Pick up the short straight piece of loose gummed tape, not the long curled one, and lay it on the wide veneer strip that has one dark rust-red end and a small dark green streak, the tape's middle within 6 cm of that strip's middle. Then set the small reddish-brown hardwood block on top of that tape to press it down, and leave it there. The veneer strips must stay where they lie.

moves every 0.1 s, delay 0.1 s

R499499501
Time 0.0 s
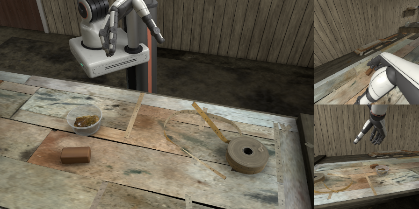C540 R487604448530571436410499457136t521485675i530648677m506649678r482650673l460647646e424534575

Ri499500500m500498500
Ri497500500m500473498r500485502l500497502
Ri494500500m501437479r501441491l502469509
Ri493500499m502424446r502417458l509424494
Rm503447440r503432425l510415454
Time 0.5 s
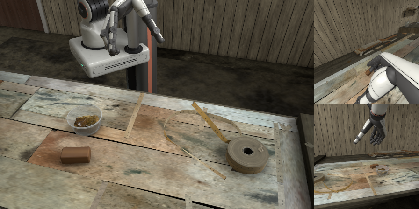C540 R487604448530571437410499457126t521485675i526648677m506614673r482623674l461636651e424534575

Rm502480459r502471436l506449436
Rr501495468l501487452
Rm500499491r501500493l500502483
R499500500i500501500r501500497l501502492
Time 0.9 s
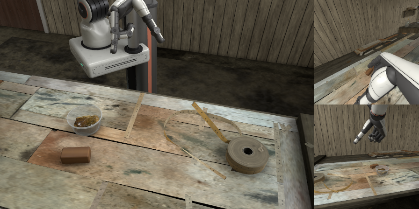C540 R487604449530571437410499457097t521484675i522643678m509562612r485557596l469554593e424534575

R500506499501498501500t500506501i500496500m500500496r500501498
R501515496502496502500t500511501i500490500
R501522494503493504500t500514501i500488500
R501525493504491505500t500513500i500489500
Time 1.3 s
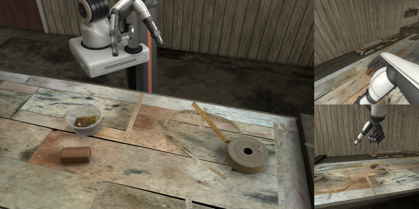C540 R487607448530573439411498454087t522491676i522637678m509562606r486557594l470556585e425534575

R500525494505489506500t500512500i500488500
R500526495506487507500t500512500i500488500
R499524496506487508500t500512500i500489500
R499522497506487508500t500511500i500489500
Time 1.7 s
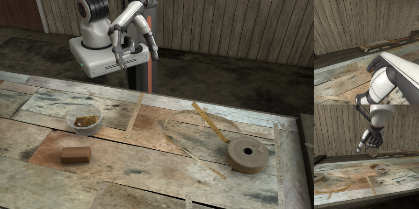C540 R488619445532580450420494440063t522507677i522621678m509562606r486557594l470556585e428534572

R499520498506487507500t500510500i500495500
R498519498506487507500t500509500i500495500
R498518499506487508500t500504500i500494499m500500499
R498518500506486508500t501517498i502478497m500500496r500501497l500500497
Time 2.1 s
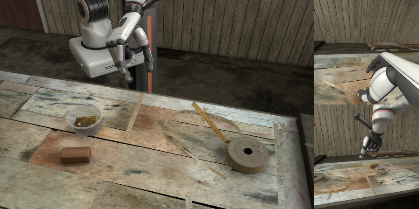C540 R488629444531588464434492425045t522521677i522612678m509562606r486557594l470556585e430534570

R498518501506486508500t500501500i499500500m500499500r500500501l500499500
R497518502506487507500m500500501r500500501
R497519503506487507500t499493501m500500502
R497520504505487507500
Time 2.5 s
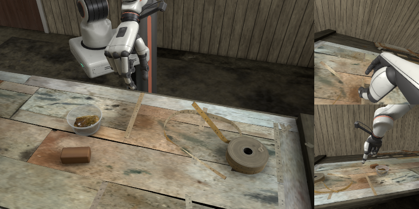C540 R487638445526594478452493412036t522526676i522606678m509561605r486557594l470555584e432534567

R497525506505487508500
R496529508506487508500
R495535509506488507500
R495539510505490505500
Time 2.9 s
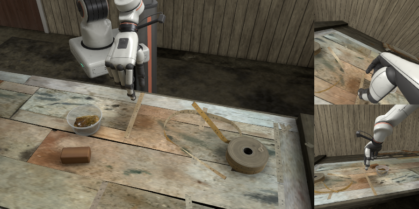C540 R486649448517598491472496404040t521524677i521609678m509562605r486557594l470555585e435534562

R495539511503493503500
R496533510501497502500
R496527508
R498521506
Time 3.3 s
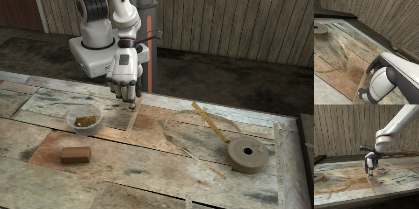C540 R484666452511599498483500401040t521524677i521609678m509562605r486557594l470555585e438535555

R498513504
R499504502
hold
hold
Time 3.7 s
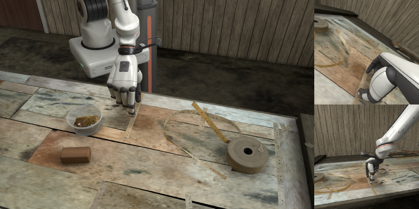C540 R483672454511599498483500402040t521524677i521609678m509562605r486557594l470555585e440536552

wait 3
R499499501
hold
hold
R499499500
R498500499
R498501498
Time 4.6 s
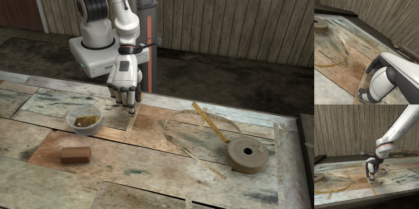C540 R483672454511599498482500402040t521524677i521609678m509562605r486557594l470555585e440536552

R498502497
R498502496
R497502496
R497502496
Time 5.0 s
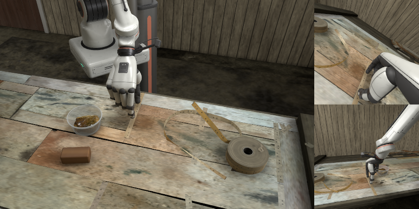C540 R482673452511599498483500402040t521524677i521609678m509562605r486557594l470555585e441537550

R498503497
R499504499
R500505501
R500505501
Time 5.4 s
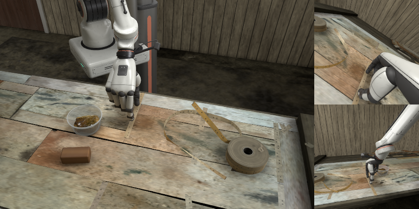C540 R482675451511599498482500402040t521524677i521609678m509562605r486557594l470555585e441537548

R499505501
R499505501
R499505501
R499499501
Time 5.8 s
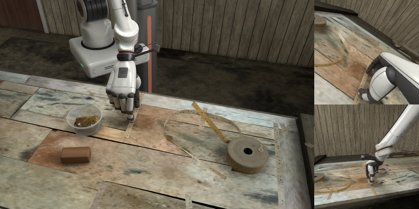C540 R482677451511599498482500402040t521523677i521609678m509562605r486557594l470555585e442538547

hold
hold
hold
hold
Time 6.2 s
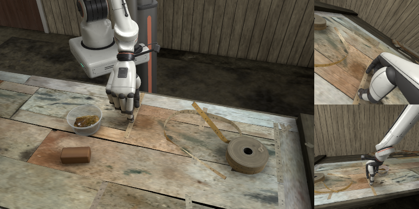C540 R482677451511599498482500402040t521524677i521609678m509562605r486557594l470555585e442538547

hold
R500500500t500504500i500498500
R500502500t500507500i500495500
R500504501
R499505501t500506500i500495500
R499504501i500495500
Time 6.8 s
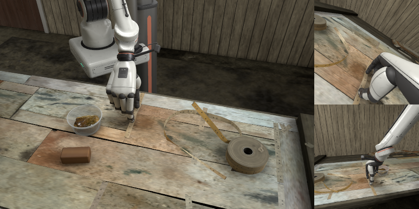C540 R482677451511599498482500402037t521526677i521607678m509562605r486557594l470555585e442538547

Rt501507500
R499503502t501507500i501494500
hold
Rt500507500i500494500
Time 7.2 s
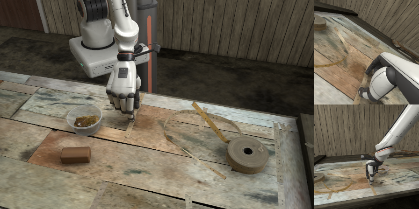C540 R482677451511599498482500402033t521529677i521604678m509561605r486557594l470555585e442538547

Rt500507500i499494500
R499502501t500507499
Rt500508499i500493499
Rt500506499i500493499
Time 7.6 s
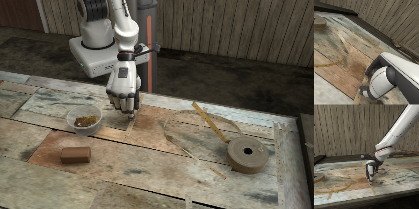C540 R482677451511599498483500402024t521535677i521600679m509561605r486557594l470555585e442538547

R499503502t500504500
Rt500504500i500495500
R499503501t500504500i500496500
Rt500505500i500495500
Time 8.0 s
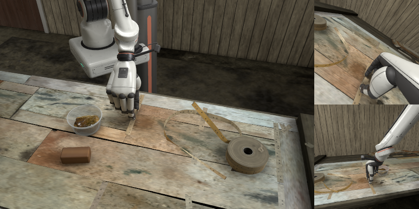C540 R482677451511599498482500402017t521540677i521594678m509561605r486557594l470555585e442538547

Rt500505500i500495500
Rt500506500i500495500
Rt500507500i501494500
Rt500508499i501494500
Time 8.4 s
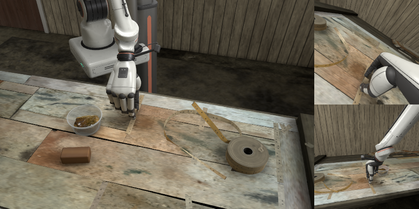C540 R482677451511599498482500402012t521542677i522590678m509561605r486557594l470555585e442538547

R498503501t500509499i501494500
R498502500t500509499i500494500
Rt500507499i500494500
Rt500505500i500494500
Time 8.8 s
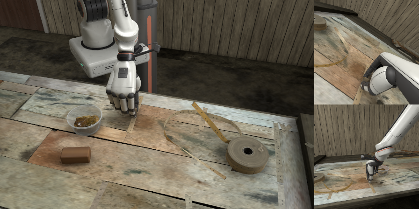C540 R482677451511599498483500402000t521551677i523582679m509562605r486557594l470555585e442538547

R499502503t500504500i501493500
R499503503t500504500i501493499
Rt500505500i501492498
R499503502t500503500i501495499
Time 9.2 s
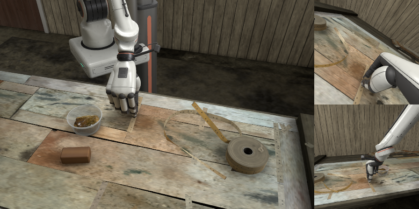C540 R482677451511599498483500402000t522556677i523576679m509562605r486557594l470555585e442538547

R499504502t500506498i501490497m500500499r500500499l501501499
Rt501510496i503485495m500500496r500500496l501501497
R499504501t501514495i503480493m500500495l501501496
Rm500500495r500500496l501501496
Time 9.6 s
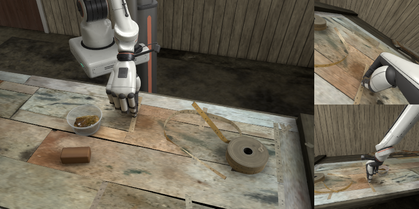C540 R482677451511599498483500402000t522556677i523576679m509562604r486557592l470556583e442538547

R499498501500500500500t501513496i503483494m500500495r500500496l501501496
R499492501499500499500t501512497i503484495m500500496r500500496
R499484502497500498500t500508498i502488497m500500496r500501496l500501497
R499475502496500497500m500500496r500501496l500501497
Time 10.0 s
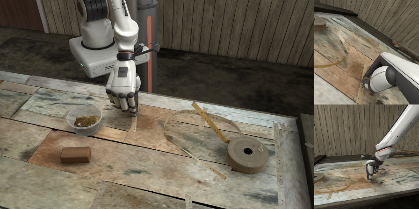C540 R482676451512599497483499402000t522556677i523576679m509562597r486557587l470557578e442537548

R499469500495500497500t500506498i501490497m500501496l500501497
R499463496494500496500i501491497m500501499r499502499l500500499
R499459492493498495500m500500501l500500501
R500457484492494495500m500500502r500501501
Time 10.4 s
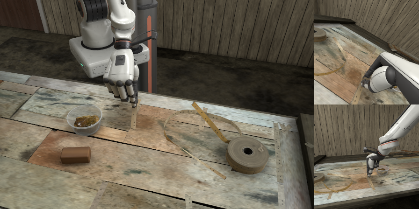C540 R482663450517598489482492402000t522554678i523574679m509563593r486558583l469558575e436535558

R500458475492490495500t500509498m500500502r500500501
R501464465493486495500i501492498
R502472459493484496500t500511497m501500500
R503482457494483497500t500512496i501491497m500500498r500500499l501500499
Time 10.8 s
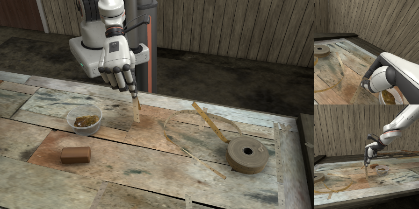C540 R483645439526595481496482402000t522552678i524572678m509563595r486559584l469558576e432534563

R503486458493482497500r500501498
R503491460492482498500m500501498l501500498
R504495461491483498500t501511497m500501498r500501498
R505501463490483498500
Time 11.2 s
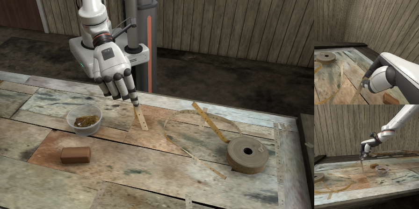C540 R485640421533592481521473406000t521553677i524573678m509563593r486560583l470558575e434536548

R506505465490484497500
R507509467490484497500
R508513470489484497500l500501500
R508518472489484497500
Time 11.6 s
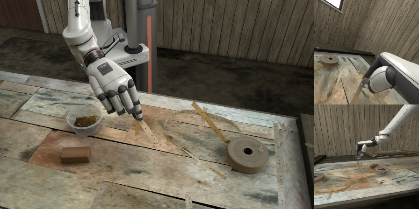C540 R489641405540589478544460419000t521553678i524573678m509564592r486560582l470558574e434544530

R509523473489485497500
R512530475490487498500
R513536478493490498500
R512539483497493498500
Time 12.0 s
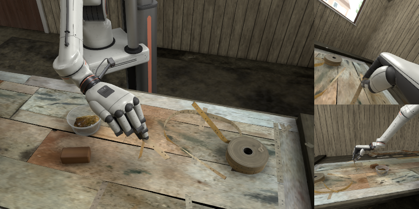C540 R493651393547585475559448438000t521553678i524573678m509564592r486560582l469559574e434557511

R511538489500497498500
R509533493501499499500
R506528496501500500500
R504521498501500500500
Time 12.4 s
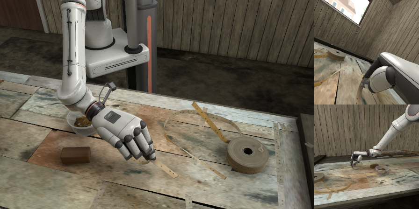C540 R498666387550584477563447443000t521553678i524573678m509564592r486560582l469559574e435570499

R503516500
R502509501501501500500t501509498i501492498m500500501l501499501
Ri501493498m500499502r500499502l501499502
R500500501500500500500m500499503r500499503
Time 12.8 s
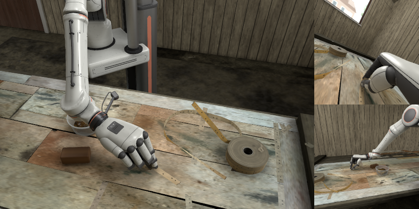C540 R499673386550584479563448442000t521553678i524573678m509564592r486560582l469559574e436575496

Rm500499503l500499502
Rt501508498l501499502
R500497501t501504498i501498499m500500503r500499502l501499502
R500496501t501495499i499509501m500500507r500497504l501498504
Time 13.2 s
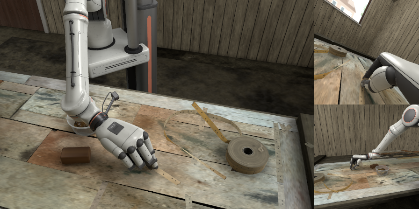C540 R499674386550584479563448442000t521553678i524573678m509562595r486559585l470557577e436575496

R500495501t501489499i498518500m500500508r500498505l501497504
R500495501t500487500i497518500m500500507r500498505l500498504
R500495501m500500503r500500503
R500496501t500497500m500500501r500500503l500501502
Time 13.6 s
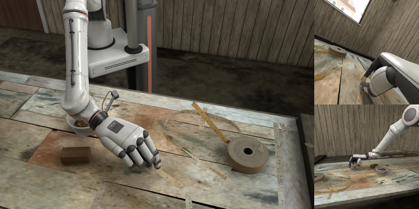C540 R499672386550584479563448442010t522544677i522588678m509562604r486556590l470554582e436574496

Ri500501500
R499498501r500501502l500501502
hold
hold
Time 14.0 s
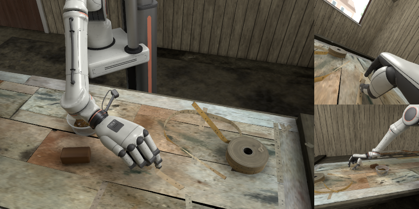C540 R499671386550584479563448442015t521541677i522592678m509562605r486557593l470555584e436573496

hold
hold
R501499501
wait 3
R496488502t500496500i500504500
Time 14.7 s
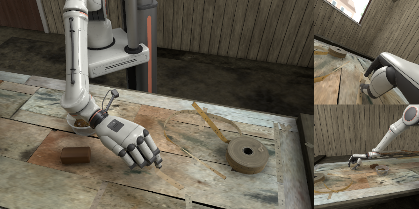C540 R500671386550584479563448442015t521541677i522592678m509562605r486557594l469555585e436573496

R492478503501501500500t500490500i500510500
R483471504503503499500t500486500i500515500
R475472505507506498500t500483500i500517500
R465474505511509497500t500485500i500515500
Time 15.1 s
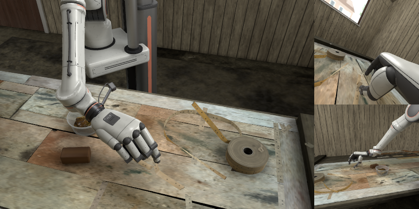C540 R496664387550584479561449440029t521531677i522602678m509562605r486557594l469555585e434568500

R460480506514510496500
R456487506515511496500
R454491507514511496500
R453495507514511496500
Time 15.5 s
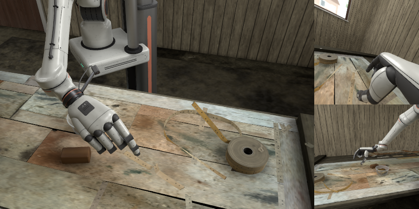C540 R479655389553584488548459423051t521517677i522616678m509562605r486557594l469555585e428561506

R452498507515511496500
R450501508515511496500
R449503508514512497500
R451507508514511497500
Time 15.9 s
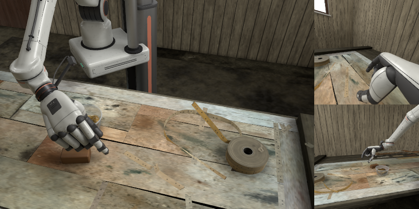C540 R458654393557582496531474408051t522517677i522616678m509562605r486557594l469555585e420558510

R454511508514510497500
R462515507513509497500
R472516506510508498500
R484516504507506499500
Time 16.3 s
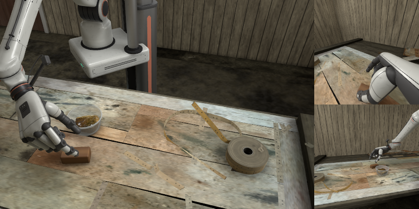C540 R439659396562578503514493401051t521517677i522616678m509562605r486557594l469555585e413559510

R492515503504503500500
R498509502502501500500
hold
R501499501
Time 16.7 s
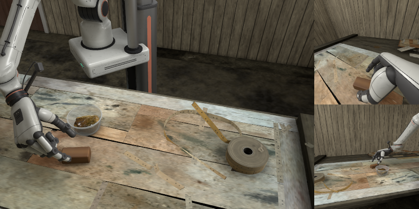C540 R434665397564577505508500400051t521517677i522616678m509562605r486557594l469555585e411561508

hold
hold
hold
R502503502t500509500i500495500
R504508503500501501500t500515500i500489500
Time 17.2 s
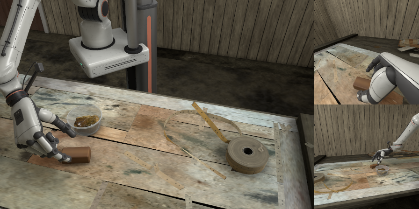C540 R434665397564577505508500400051t521517677i522616678m509562605r486557594l469555585e411561508

R505512503t500514500i500488500
R505513502500502500500t500511500i500488500
R503514502t500510500i500487500
R502513502t500499499i500497499
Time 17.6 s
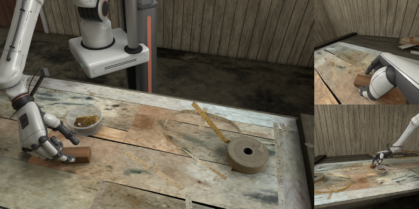C540 R436671398563577504506501400027t522534677i522601679m509562605r486557594l469555585e412562507

R501510502t500504498i500494498m500500499r499500498l501500499
R501509502t501513497i501487497m500500495r499500496l501501496
Rt501521495i502479495r500500496
R501501501t501520495m500500495r500500496l501501496
